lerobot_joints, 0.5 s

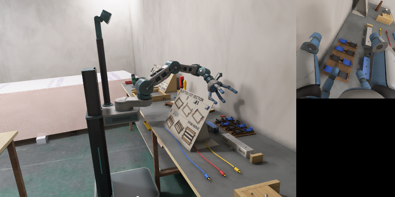R joints 23 -30 55 58 71 33 151, 722 -277 188, 14 -78 -61, -88 18 -43, 132, tips 0 -93 157, 93 0 158, 0 58 157, -41 0 157. Torso joints 575. Base. Camera -77 -1570 597, 20 95 -25, 97 -22 -7
{"j1.pos": 22.7, "j2.pos": -30.2, "j3.pos": 55.4, "j4.pos": 57.6, "j5.pos": 71.1, "j6.pos": 33.2, "j7.pos": 150.7, "grip.pos": 83, "thumb_x.pos": 0.0, "thumb_y.pos": -93.4, "thumb_z.pos": 157.5, "index_x.pos": 93.2, "index_y.pos": 0.0, "index_z.pos": 157.6, "middle_x.pos": 0.0, "middle_y.pos": 57.9, "middle_z.pos": 157.4, "ring_x.pos": -41.3, "ring_y.pos": 0.0, "ring_z.pos": 157.5, "t1.pos": 575.5, "forward.pos": 0.0, "left.pos": 0.0, "turn_left.pos": 0.0}

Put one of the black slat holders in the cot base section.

{"j1.pos": 16.7, "j2.pos": -22.3, "j3.pos": 69.8, "j4.pos": 47.6, "j5.pos": 71.7, "j6.pos": 32.9, "j7.pos": 158.4, "grip.pos": 83, "thumb_x.pos": 0.0, "thumb_y.pos": -93.3, "thumb_z.pos": 157.6, "index_x.pos": 93.1, "index_y.pos": 0.0, "index_z.pos": 157.6, "middle_x.pos": 0.0, "middle_y.pos": 58.4, "middle_z.pos": 157.8, "ring_x.pos": -42.2, "ring_y.pos": 0.0, "ring_z.pos": 158.2, "t1.pos": 575.5, "forward.pos": -0.1, "left.pos": 0.0, "turn_left.pos": 0.0}
